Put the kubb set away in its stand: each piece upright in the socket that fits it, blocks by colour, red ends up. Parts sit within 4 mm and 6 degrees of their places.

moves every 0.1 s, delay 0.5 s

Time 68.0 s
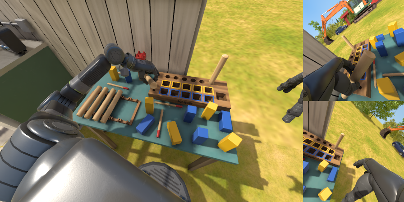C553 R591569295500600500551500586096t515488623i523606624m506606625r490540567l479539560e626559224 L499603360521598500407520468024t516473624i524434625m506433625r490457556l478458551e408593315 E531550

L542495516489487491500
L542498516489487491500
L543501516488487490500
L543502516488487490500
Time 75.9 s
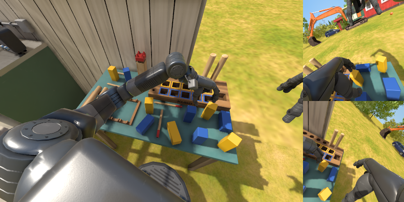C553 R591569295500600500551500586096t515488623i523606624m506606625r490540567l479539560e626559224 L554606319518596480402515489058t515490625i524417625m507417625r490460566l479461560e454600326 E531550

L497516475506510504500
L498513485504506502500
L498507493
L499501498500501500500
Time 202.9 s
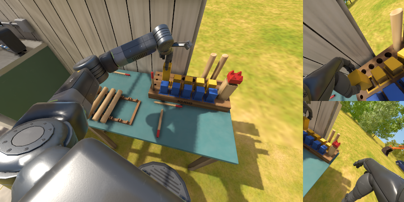C553 R620569272504598517527483595096t515488623i523606624m506606625r490540567l479539560e621552167 L519607388500600500473500404039t515482624i523427625m506427625r490458556l478458551e438573338 E531550

hold
hold
L500501499500501500500
L500503499501502500500
L500505499
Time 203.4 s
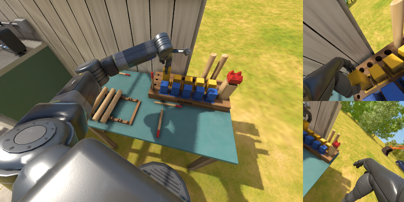C553 R620569272505598517527482595096t515488623i523606624m506606625r490540567l479539560e621552167 L519610387500600500474500403039t515482624i523427625m506427625r490458556l478458551e439574338 E531550

L500505500
L499506500
L499507500
L499508500
L499510499
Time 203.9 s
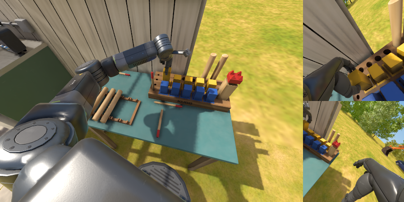C553 R620569272504598517527482595096t515488623i523606624m506606625r490540567l479539560e621552167 L520612387500600501473501404039t515482624i523427625m506427625r490458556l478458551e438575337 E531550

L499512499
L499514499
L499514500
L499513500
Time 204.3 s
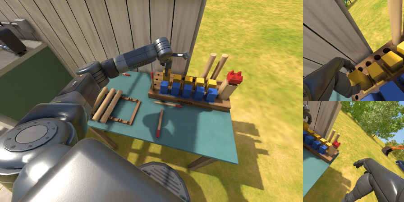C553 R620569272504598517527482595096t515488623i523606624m506606625r490540567l479539560e621552167 L520615387500600501473501404039t515482624i523427625m506427625r490458556l478458551e438576337 E531550

hold
L499502499
hold
hold
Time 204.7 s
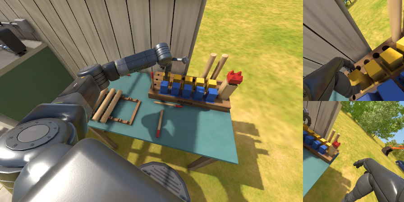C553 R620569272505598517527482595096t515488623i523606624m506606625r490540567l479539560e621552167 L520621387500600501473501404039t515482624i523427625m506427625r490458556l478458551e438579336 E531550

hold
hold
L500499500
Lt500477495i499512497m500511497r499499500
hold
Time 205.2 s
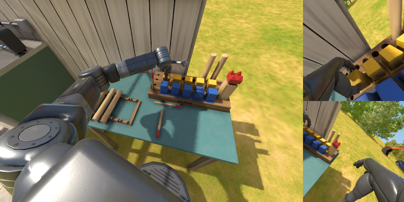C553 R620569272505598517527482595096t515488623i523606624m506606625r490540567l479539560e621552167 L520623387500600501473501404039t515482624i523427625m506427625r490458556l478458551e438580336 E531550

L499500499
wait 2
L499499500t501488498i499506499m500506499
L499496500t501500500i500500501m500501500
L499485499t500501500i500499500m500499500
L499472499t500501500i500499500m500498500
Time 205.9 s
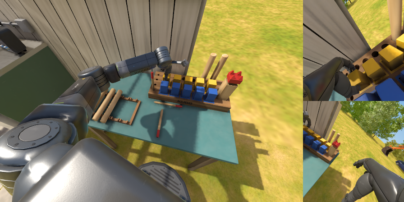C553 R620569272505598517527482595096t515488623i523606624m506606625r490540567l479539560e621552167 L520623387500600501473501404039t514482624i523428625m506427625r489457556l478458551e438580336 E531550

L500458500500496501500t499501500i500498500m500498500e505481506
L500449500501492502500t500503500i500496500m500495500r500501501l500501501e511477508
L500444499502487504500t501504500i500493500m500494500r500500503e519474509
L499444498502483505500r500502506l501502505e524474509
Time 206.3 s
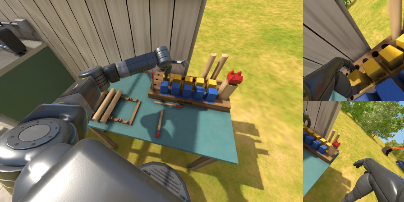C553 R620569272504598517527483595096t515488623i523606624m506606625r490540567l479539560e621552167 L520621387500600501473501404043t514484625i523426626m506426626r489457556l478458551e438579336 E531550

L496448497502481505500r500501504l501501504e524474507
L490456495503481506500r501503504
L480469492503481506500r501502503l500500502
L472483489503481506500r500501503e498486502
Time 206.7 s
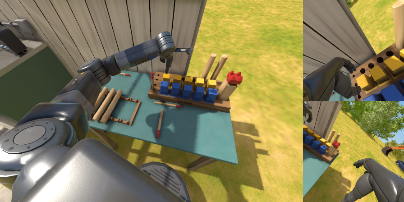C553 R621569272505598517527482595096t515488623i523606624m506606625r490540567l479539560e621552167 L520603388497600502483502401049t514486625i523422626m506421626r490458557l478459552e443571339 E531550

L463497486502481506500l500500502e483483501
L456507483502481506500e473471500
L452515482502481505500r500499501l500500502e466464497
L449519481502481505500r500499501e466463494
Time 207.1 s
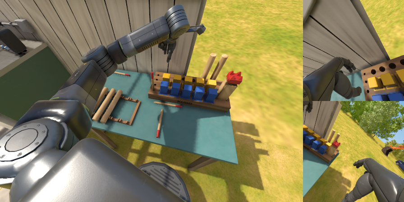C553 R620569272504598517527482595096t515488623i523606624m506606625r490540567l479539560e621552167 L516585386489599504510505401054t515488624i523419626m506419626r490461563l478460556e450562341 E531550

L449521480502481505500e472470493
L449522480502482505500l501500501e475474492
L449523480501482506500e478479492
L450521481501482505500e480483492
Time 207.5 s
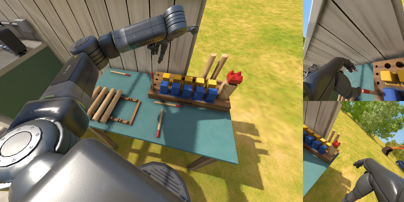C553 R620569272504598517527482595096t515488623i523606624m506606625r490540567l479539560e621552167 L499586379480598504535511407054t515488624i523419626m506419626r490460565l478460558e440551341 E531550

Re499499499 L451522480502481505500e483487492
L450522480502481505500e484492492
L451523481502481506500e484495493
L453525483502481506500e487502495
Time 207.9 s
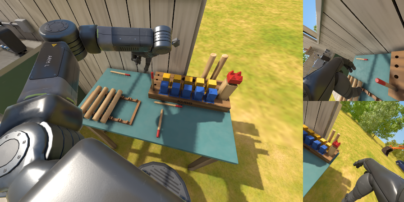C553 R620569272504598517527482595096t515488623i523606624m506606625r490540567l479539560e621552167 L478595371472596501557518420054t515488624i523419626m506419626r490459566l479461559e429541338 E531550

L458529485502481506500e490508497
L465534487502481506500e498515501
L477543491502481506500e509521507
L489547496502482505500e520525511
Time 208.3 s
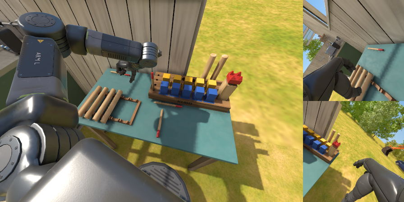C553 R620569272504598517527483595096t515488623i523606624m506606625r490540567l479539560e621552167 L457604363466594496575525438054t515488624i523419626m506419626r490459566l479461559e422537335 E531550

L494545499502487504500e521525510
L496536500502492502500
L497520500501496501500
hold
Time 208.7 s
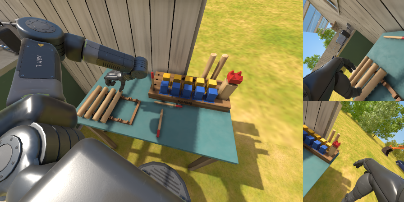C553 R621569272505598517527482595096t515488623i523606624m506606625r490540567l479539560e622552168 L443619358460591489586533462054t515488624i523419626m506419626r490459566l479461559e421542335 E531550

hold
hold
hold
hold
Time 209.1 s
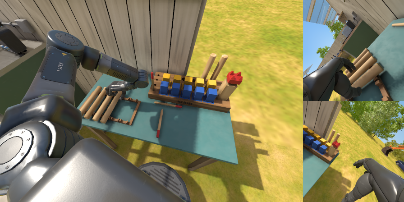C553 R621569272505598517527482595096t515488623i523606624m506606625r490540567l479539560e621552167 L441634357458589485589538475054t515488624i523419626m506419626r490459566l479461559e427551338 E531550

hold
hold
L500499500
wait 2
L496508499t500495500i500505500m500505500
L492517498t501494500i500503500m500504499
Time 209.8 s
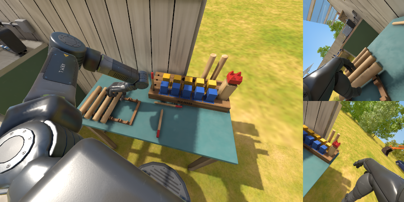C553 R621569272505598517527482595096t515488623i523606624m506606625r490540567l479539560e622552167 L441634357458590485589538475054t515488624i523419626m506419626r490459566l479461559e427551338 E531550

L490520498t500498500i500501500
L492518499t500498499i500502499m500502499
L493514499t500490499i500507499m500506499r500500498l500500499
L495510498t500497500i500502500m500501500r500501500l500501500
L497505499t501491499i500504500m500504500r500500498l500500499
Lt500505501i500498501m500497501r500500501l500500501
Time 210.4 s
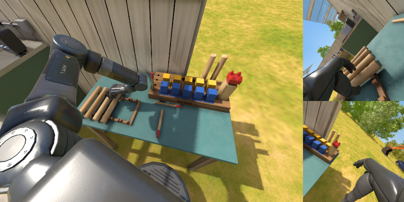C553 R621569272505598517527482595096t515488623i523606624m506606625r490540567l479539560e622552167 L439639357458589485589538475046t515483625i523422626m506423625r490459566l479461559e427554338 E531550

L500500500i500498500
hold
Lt500502500
Lt500493500i500505500m500505500
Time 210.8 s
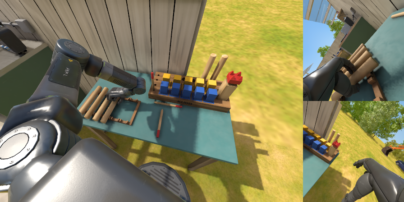C553 R621569272505598517527482595096t515488623i523606624m506606625r490540567l479539560e622552167 L437644356458590485589538475037t515478624i523426625m506426625r490460565l479461559e427557338 E531550

Li500505500
Lm500505500
Lt500495500i500505500m500505500
Lt500495500m500505500
Lt500500499i500505500m500503500
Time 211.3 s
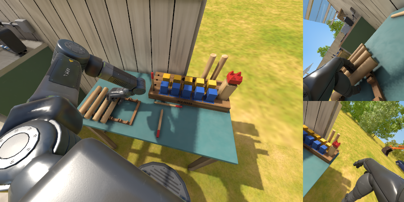C553 R621569272505598517527482595096t515488623i523606624m506606625r490540567l479539560e622552167 L437644356458590485589538475043t515482625i523424625m506424625r490460566l478461560e427557338 E531550

Lt500493498i500503499m500504498
Lt502478493i499509497m500510496r500500498l501500498
Lt504465487i498514496m499515494r500500497
Lt504463485i498516495m499517493l501500497
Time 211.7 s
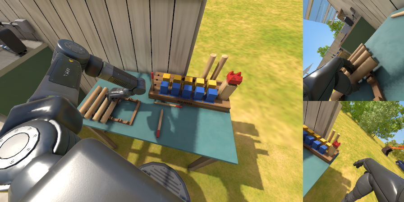C553 R621569272505598517527482595096t515488623i523606624m506606625r490540567l479539560e622552167 L437644356458590485589538475029t515475625i523430625m506430626r490460566l478461560e427557338 E531550

L500492500r500500497
L500480500i498517495r500500497l501500497e492487498
L506469498501502497500e489480497
L517461495504505494500r500500497l500500498e486478495
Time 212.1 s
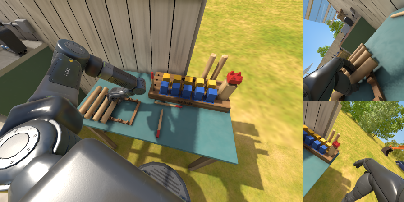C553 R621569272505598517527482595096t515488623i523606624m506606625r490540567l479539560e622552167 L437644356458590485589538475026t515473624i524432625m507432625r490460565l479461559e427557338 E531550

L528459492506507490500l500500498e489477495
L533459491508509488500
L536460491508510488500r500499498l500499498
L537460491508510488500
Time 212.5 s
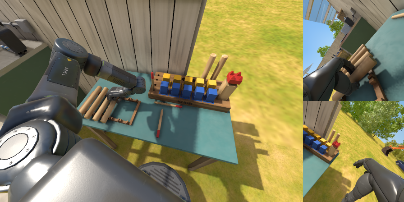C553 R621569272505598517527483595096t515488623i523606624m506606625r490540567l479539560e622552167 L437639356458590486589537475025t515472624i523432625m506432625r490460561l479461555e425552337 E531550

L537461492508510487500
L536462492509510487500r500499498l500499499
L535462491509510487500e502483498
Re500498500 L536461491508511487500e505480498
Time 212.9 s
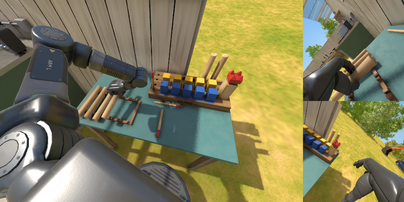C553 R620568272505598517527482595096t515488623i523606624m506606625r490540567l479539560e622552168 L449622354471596498591527467025t515472624i523432625m506432625r490460559l479460553e420543335 E531550

L537462492508511487500r499498499l500499499e507479498
L536464492508510487500
L538463495509510486500
L538468499508511486500
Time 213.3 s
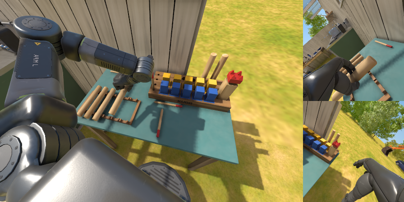C553 R620568272505598517527482595096t515488623i523606624m506606625r490540567l479539560e621551167 L465607351490599513589515457025t515472624i523432625m506432625r490459557l478459552e420537334 E531550

L538474504508511487500
L539478510509511487500
L541483516509511487500e510495502
L542488521509511486500e510500503
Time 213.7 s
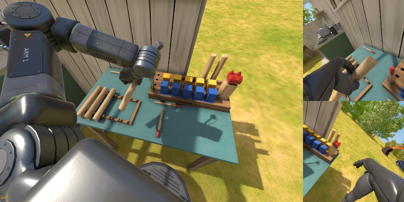C553 R620569272505598517527482595096t515488623i523606624m506606625r490540567l479539560e621552168 L481592348511596525583505445025t515472624i523432625m506432625r490457556l478458551e423529333 E531550

L542492525509510486500e510502504
L542495529509510486500
L542498531509511487500
L542498531509511487500
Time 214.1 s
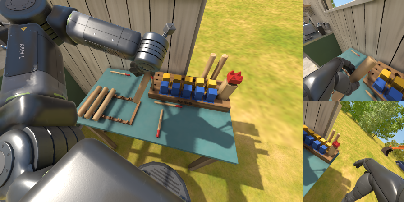C553 R621569272505598517527482595096t515488623i523606624m506606625r490540567l479539560e622552168 L498581351533588533574498433025t515472624i523432625m506432625r490457556l478458551e427527334 E531550

L542498530508511487500
Re500500501 L543498531508511486500e512529509
L542498531509510486500e512541510
L541499532509510486500t503466485i498517494e513548509
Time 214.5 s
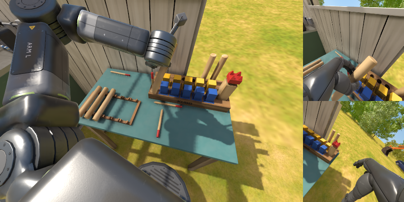C553 R621569272505598517527482595096t515488623i523606624m506606625r490540567l479539560e621552168 L517578361554576537562494422025t515472624i523432625m506432625r490457556l478458551e432529336 E531550

L542500532509510486500e516548506
L542502532509510486500e520549503
L540508530509510487500e523550500
L537520528508509488500e525556496
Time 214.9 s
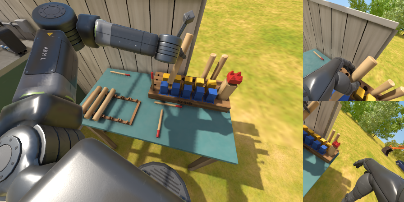C553 R620569272505598517527482595096t515488623i523606624m506606625r490540567l479539560e621552168 L536576373572560535548493413025t515472624i523432625m506432625r490457556l478458551e437540340 E531550

L527532521506507491500e522560490
L513542511504503495500e514559485
L502544504e507553483
L498539501e505543484
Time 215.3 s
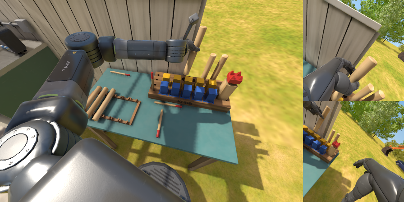C553 R621569272505598517527482595096t515488623i523606624m506606625r490540567l479539560e621552167 L555576386586541530534496406025t515472624i523432625m506432625r490457556l478458551e445559341 E531550

L497526500e503527488
L498512499
hold
hold
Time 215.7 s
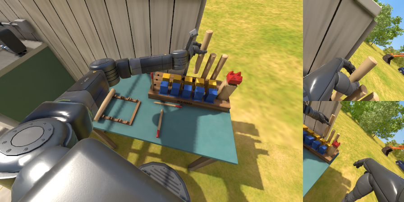C553 R620569272504598517527482595096t515488623i523606624m506606625r490540567l479539560e621552167 L565589392592530525526500403025t515472624i523432625m506432625r490457556l478458551e452582336 E531550

hold
hold
hold
L498498499
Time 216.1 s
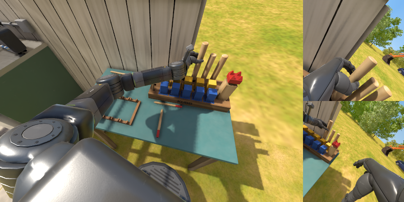C553 R620569272505598517527482595096t515488623i523606624m506606625r490540567l479539560e621552167 L565598393592529525526500403025t515472624i523432625m506432625r490457556l478458551e453589333 E531550

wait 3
L499502500
L499506500501500499500e502510495
L499508499e502514493
L499508499e502512493
L499506500
L499506500
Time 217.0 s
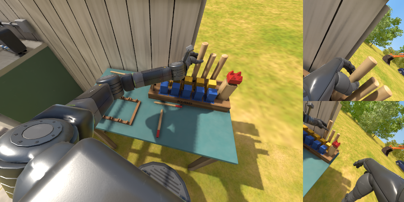C553 R620569272504598517527482595096t515488623i523606624m506606625r490540567l479539560e621552167 L565599393592529525526500403025t515472624i523432625m506432625r490457556l478458551e453589333 E531550

L498504500
hold
hold
hold
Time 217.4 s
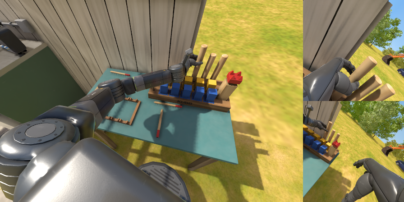C553 R620569272504598517527482595096t515488623i523606624m506606625r490540567l479539560e621552167 L565602393592529525526501403025t515472624i523432625m506432625r490457556l478458551e453593331 E531550

L499502499
L499507499
L499512499t503466486e502511494
L499514500e503515491
L498515500e503514491
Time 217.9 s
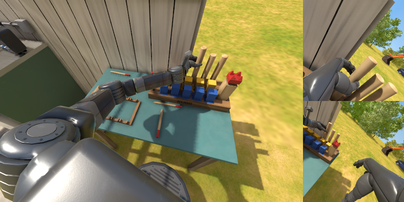C553 R620569272504598517527482595096t515488623i523606624m506606625r490540567l479539560e621552167 L565604393592528525526501403025t515472624i523432625m506432625r490457556l478458551e454594330 E531550

L498512500
L499507499
L499502499
hold
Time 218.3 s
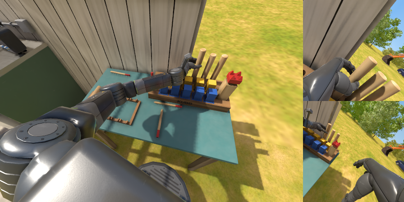C553 R620569272504598517527483595096t515488623i523606624m506606625r490540567l479539560e621552167 L565608392592529525526501403025t515472624i523432625m506432625r490457556l478458551e454598328 E531550

hold
L498499500t501482495i500509498m500509497
L496498500t499500500i500501500m500501500
L488491497t500501500i500499500m500499500
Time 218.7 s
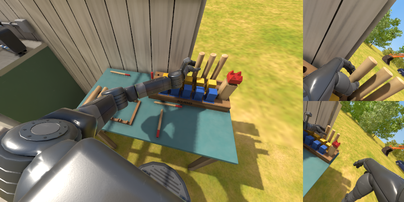C553 R620569272504598517527482595096t515488623i523606624m506606625r490540567l479539560e621552168 L565612393593528525526501403025t515472624i523432625m506432625r490457556l478458551e455600326 E531550

L480483494t500501500i499498500m500498500
L476471487498498503500t501500500i500497500m500498500
L478464479495496506500t500502500i500498500m500497500e478480512
L483459471493493510500t500509500i500492500m500493500r500501502l500501501e490475514
L487461468491492512500t500508500i500494500m500495500r500502506l501502505e502475514
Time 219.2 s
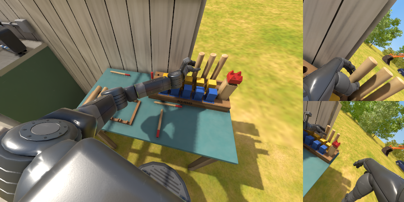C553 R620569272504598517527483595096t515488623i523606624m506606625r490540567l479539560e621552167 L563611392592529525526501403028t514475625i523432625m506431626r490457556l478458551e453600326 E531550

L484466470490491514500i501497500r500502504l500502504
L477475475489491514500r500503504l501502506
L469484480489491514500r500502504
L462491485490491514500l501501504
